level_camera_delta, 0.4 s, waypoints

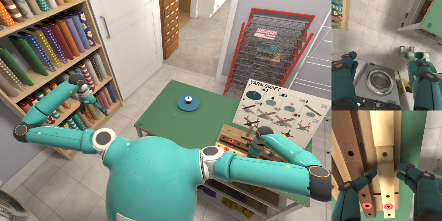R 409 913 431, 0 100 -1, -50 -1 -87, 43, tips 0 -31 145, 12 30 146, -12 30 146. L -452 745 656, 0 100 0, 98 0 -20, 126, tips 0 75 145, 12 -74 147, -12 -74 147. Base. Camera 955, -4 75 66, 100 5 0

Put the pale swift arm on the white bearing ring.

R501507500500500500501t500499500m500501500 B500500500
